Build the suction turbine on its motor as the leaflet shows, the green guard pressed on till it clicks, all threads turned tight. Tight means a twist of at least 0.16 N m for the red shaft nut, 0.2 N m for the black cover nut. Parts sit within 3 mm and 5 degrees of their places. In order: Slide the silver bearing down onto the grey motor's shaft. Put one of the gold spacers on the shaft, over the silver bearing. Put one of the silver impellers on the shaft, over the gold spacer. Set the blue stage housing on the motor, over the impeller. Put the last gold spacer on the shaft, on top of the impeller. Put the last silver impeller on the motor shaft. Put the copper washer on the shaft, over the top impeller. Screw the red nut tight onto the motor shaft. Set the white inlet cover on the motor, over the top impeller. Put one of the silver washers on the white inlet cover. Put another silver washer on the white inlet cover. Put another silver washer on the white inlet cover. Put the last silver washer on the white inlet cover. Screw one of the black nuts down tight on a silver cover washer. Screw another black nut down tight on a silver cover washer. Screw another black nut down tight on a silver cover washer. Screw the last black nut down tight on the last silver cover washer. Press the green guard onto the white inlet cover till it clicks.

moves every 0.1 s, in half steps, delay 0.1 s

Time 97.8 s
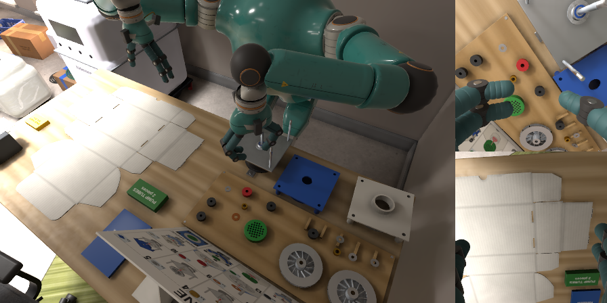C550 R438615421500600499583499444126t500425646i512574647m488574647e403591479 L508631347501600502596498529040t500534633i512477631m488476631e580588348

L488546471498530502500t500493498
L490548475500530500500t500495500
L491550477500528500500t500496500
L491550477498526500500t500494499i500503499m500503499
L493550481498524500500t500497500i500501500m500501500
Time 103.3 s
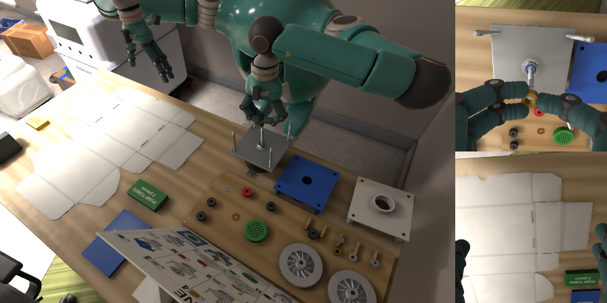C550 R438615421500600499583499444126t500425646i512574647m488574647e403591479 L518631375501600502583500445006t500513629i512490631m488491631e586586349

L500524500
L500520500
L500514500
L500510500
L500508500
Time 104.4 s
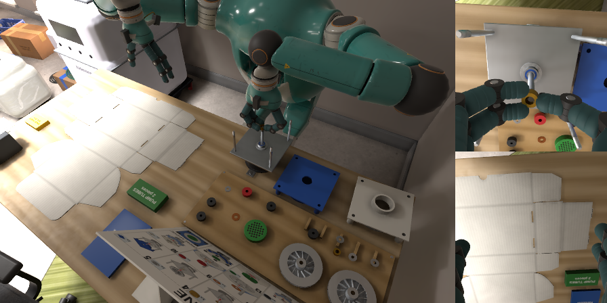C550 R438615421500600499583499444126t500425646i512574647m488574647e403591479 L518638375501600502583500445006t500513629i512490631m488491631e586590348

L500534500
L500546500
L500548500
L500546502t500498500m500503498
L500538500
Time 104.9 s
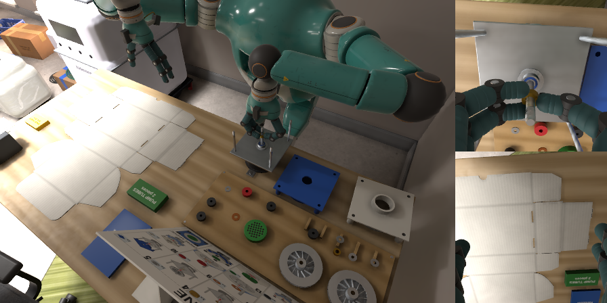C550 R438615421500600499583499444126t500425646i512574647m488574647e403591479 L518647375501600502584500445005t500513629i512490631m488491631e587594348

L498524500e502504498
L500512500t500498499i500502499m500502498
Lt500499500i500501500m500501500
Lt500501500i500499500m500499501
L500502500t500502500i500497500m500497501
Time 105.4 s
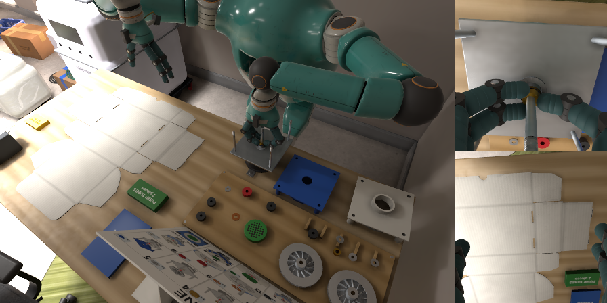C550 R438615421500600499583499444126t500425646i512574647m488574647e403591479 L518653375501600502584500445006t500514630i512490631m488491630e587596347

Lt500504500i500496500m500496500
Lt500504500i500495500m500495500
Lt500506500i500492500m500491500
Li500493500m500492500
hold
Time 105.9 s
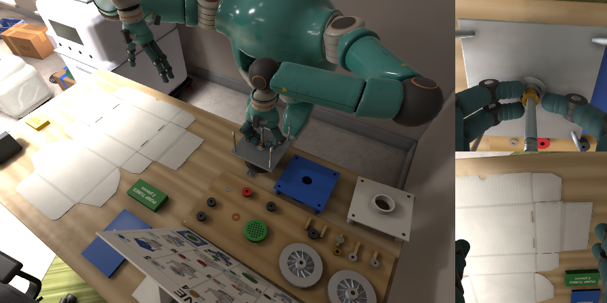C550 R438615421500600499583499444126t500425646i512574647m488574647e403591479 L518653375501600502584500445017t500519630i512484631m488485631e587596347

hold
hold
hold
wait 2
L500482500t500504500i500495500m500495500
L500462500
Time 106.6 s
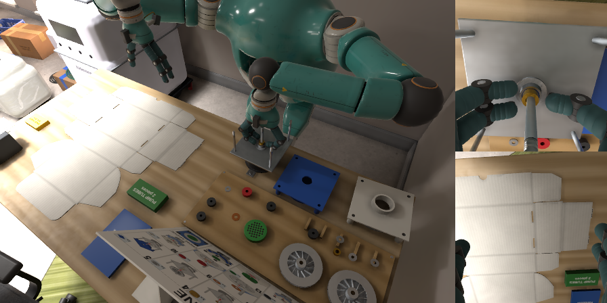C550 R438615421500600499583499444126t500425646i512574647m488574647e403591479 L518653375502600502584500445026t500522630i512480631m488479631e587596347

L500436500
L501418496
L503420479
L508436456500500500500
L514462429
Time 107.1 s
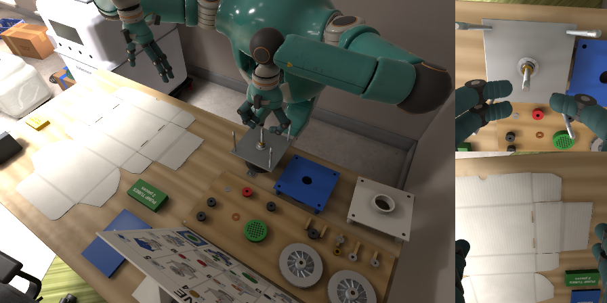C550 R438615421500600499583499444126t500425646i512574647m488574647e403591479 L518634372501600502583500445034t500526630i512475631m488475631e587589349

L519486408
L520500400e531502506
L520504400
L521514402
L521526404
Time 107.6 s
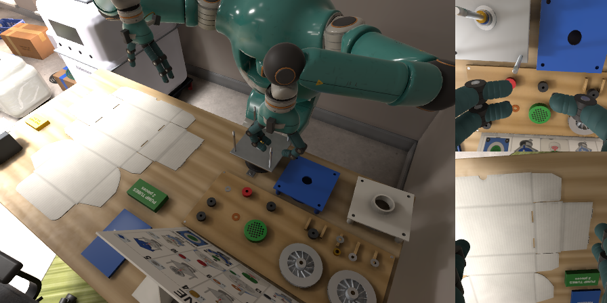C550 R438615421500600499583499444126t500425646i512574647m488574647e403591479 L523631346501600502583501445034t500526630i512475631m488475631e595589350

L517538409
L516548411
L516554413
L518554415
L518554415
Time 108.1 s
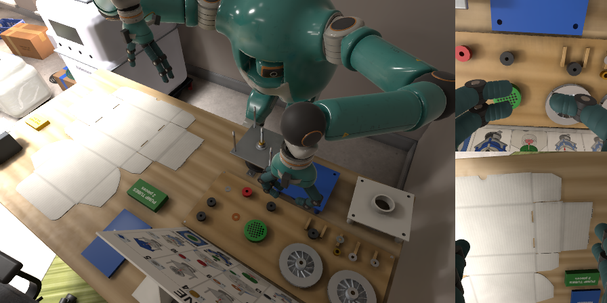C550 R438615421500600499583499444126t500425646i512574647m488574647e403591479 L528644321501600502583501445034t500526630i512475631m488475631e596595349

L516552415e479518493
L515550419e477516495
L513546423
L512538440
L507524461
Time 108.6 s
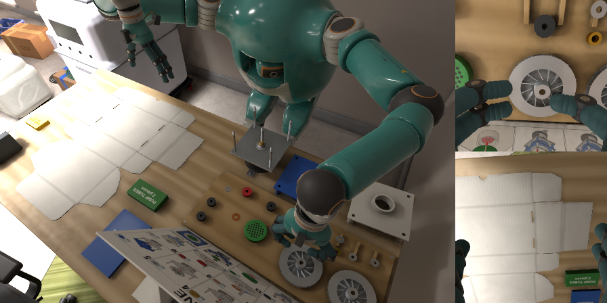C550 R438615421500600499583499444126t500425646i512574647m488574647e403591478 L533658299501600502583501445034t500526630i512475631m488475631e589601347

L504510483
L501504496
hold
hold
L500512500
L500524500
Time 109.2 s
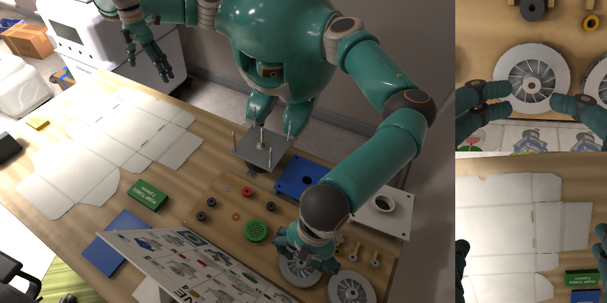C550 R438615421500600499583499444126t500425646i512574647m488574647e403591478 L534660295500600501583500445034t500526630i512475631m488475631e587603347

L500528500
L500526500
L498520500
L498514500t500493500i500505500m500505500
L500508500
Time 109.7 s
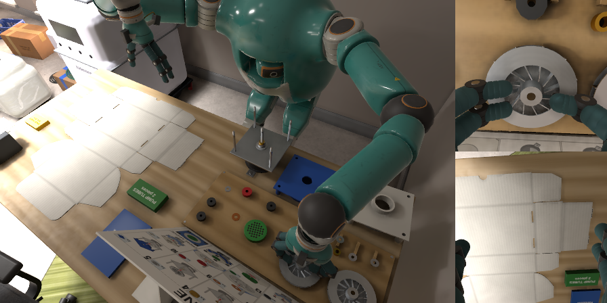C550 R438615421500600499583499444126t500425646i512574647m488574647e403591478 L534667295501600501583500445034t500526630i512475631m488475631e587606347

L500506500i500505500m500505500
Li500505500m500505500
Li500505500m500505500
Lt500498500i500505500m500505500
Lt500497500i500505500m500505500
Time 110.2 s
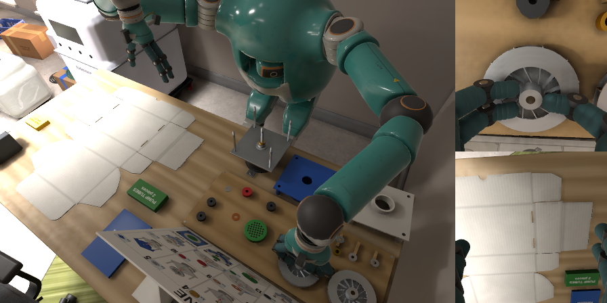C550 R438615421500600499583499444126t500425646i512574647m488574647e403591478 L534668295501600501584500445020t500519630i512482631m488482631e587606347

Lt500497500i500505500m500505500
Lt500501500i500500499m500505500
Lt500499499i500502499m500501499
Lt500496497i500503498m500502498
Lt500495497m500502498
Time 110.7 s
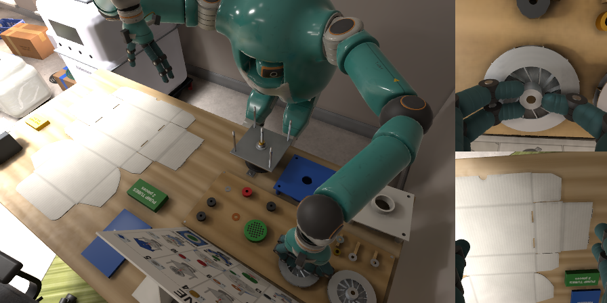C550 R438615421500600499583499444126t500425646i512574647m488574647e403591478 L534668295500600501583500445015t500519630i512486631m488487631e587606347

hold
L500498500t500495498i500504498m500504498
L500488500
L500472502i500505498
L497454521
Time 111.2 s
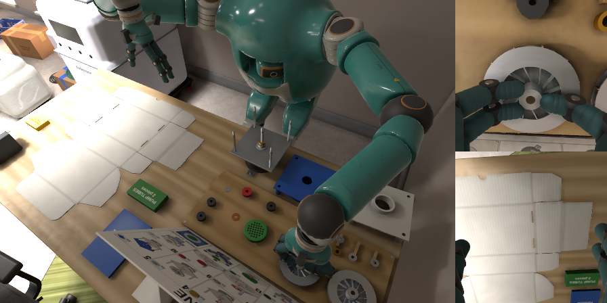C550 R438615421500600499583499444126t500425646i512574647m488574647e403591478 L534666295501600501584500445014t500517629i512486631m488487631e587606347

L490440542
L487434562t500495498m500505498
L486432575e531462508
L485432579t500494497i500506497m500505497
L483434581
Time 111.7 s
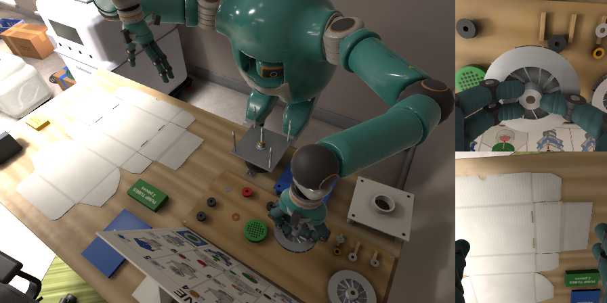C550 R438615421500600499583499444126t500425646i512574647m488574647e403591478 L531649310500600501583500445013t500517629i512486631m488487631e593598348

L483436581m500506497
L483436581
L483440583
L482448587
L479466594e494478503
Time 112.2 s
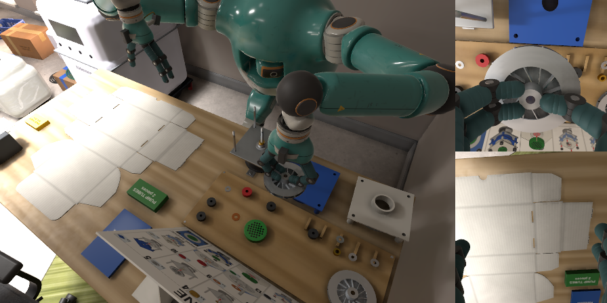C550 R438615421500600499583499444126t500425646i512574647m488574647e403591478 L526632333501600501583500445013t500517629i512486631m488487631e596591350

L477482598
L478492602
L480500602
L479500598
L481500592
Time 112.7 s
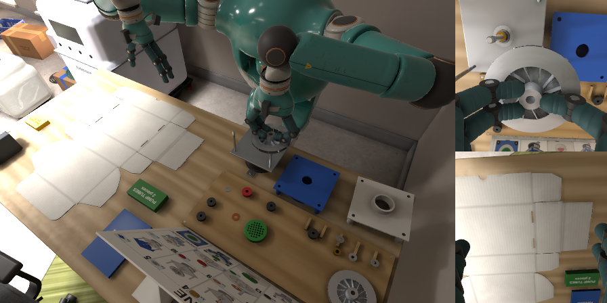C550 R438615421500600499583499444126t500425646i512574647m488574647e403591479 L520628361501600501583500445013t500517629i512486631m488487631e592587350

L486502571
L491502548e480488501
L495502523e492492501
hold
hold
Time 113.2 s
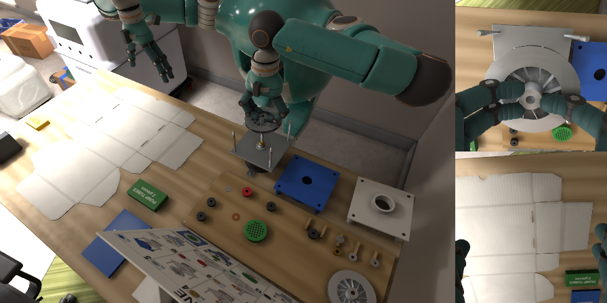C550 R438615421500600499583499444126t500425646i512574647m488574647e403591478 L518629375501600501583500445013t500517629i512486631m488487631e586585349

hold
L498510500
L498520500
L500524500
L500520498
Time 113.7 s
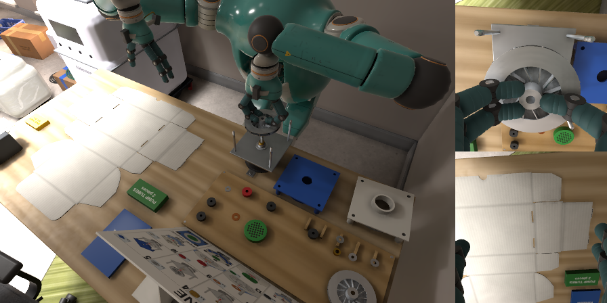C550 R438615421500600499583499444126t500425646i512574647m488574647e403591478 L517631375501600502583500445013t500517629i512486631m488487631e586586349

L500514498
L500510500
L500508500
L500508500
hold
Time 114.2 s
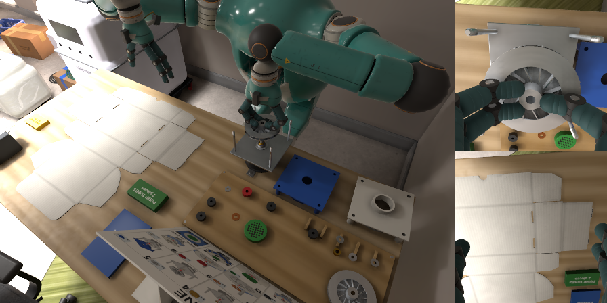C550 R438615421500600499583499444126t500425646i512574647m488574647e403591478 L517635375501600502583500445013t500517629i512486631m488487631e586588349

hold
hold
L500514500
L500528500
L500538502
L500542502
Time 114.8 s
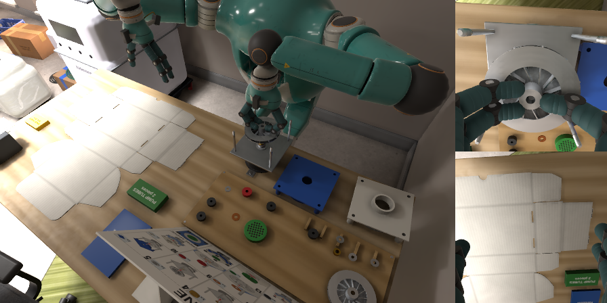C550 R438615421500600499583499444126t500425646i512574647m488574647e403591478 L518639375501600502583500445013t500517629i512486631m488487631e586590348

L500542500t500495498m500506496
L500534500
L500522500
L500510500t500496499i500505498m500505497
Lt500499499i500502499m500502499
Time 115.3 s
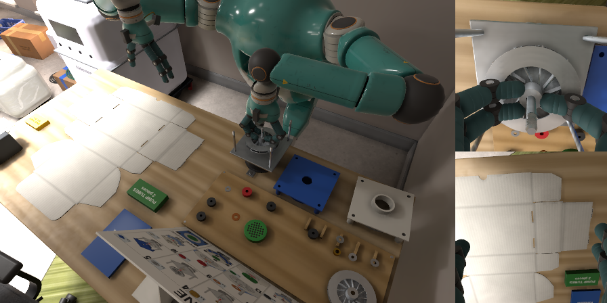C550 R438615421500600499583499444126t500425646i512574647m488574647e403591478 L518648375501600502583500445013t500517629i512486631m488487631e586595348

L500500500t500501500i500499500m500499500
Lt500502500i500498500m500497500
Lt500503500i500496500m500496500
Lt500504500i500495500m500495500
Lt500508500i500491500m500490500
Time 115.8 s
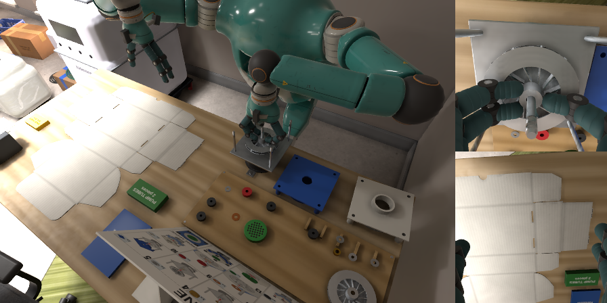C550 R438615421500600499583499444126t500425646i512574647m488574647e403591478 L518649375501600502583500445018t500520630i512484631m488485631e586595348

Lt500505500
hold
hold
hold
hold
hold
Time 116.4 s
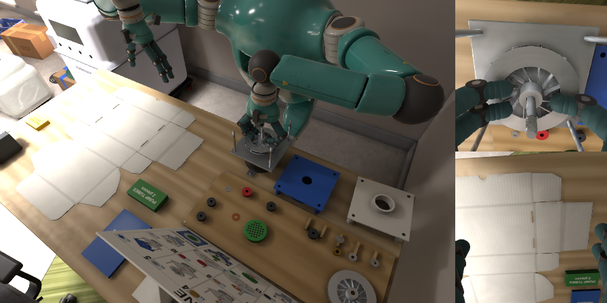C550 R438615421500600499583499444126t500425646i512574647m488574647e403591478 L518648375501600502583500445034t500526630i512475631m488475631e586595348

hold
L500488500
L500470500
L500448500e503472504
L500432500e497464506
L500424502e497464506
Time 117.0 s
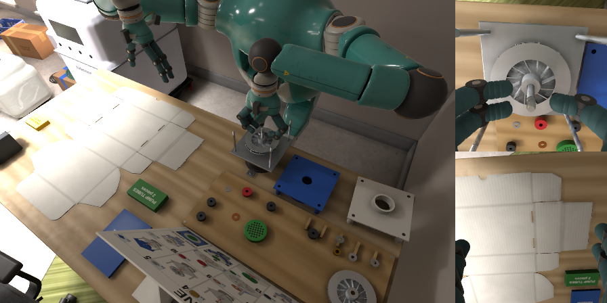C550 R438615421500600499583499444126t500425646i512574647m488574647e403591479 L518640375501600502583500445034t500526630i512475631m488475631e586591348

L500428502e493468507
L500442500
L500462500
L500482500
L500496500
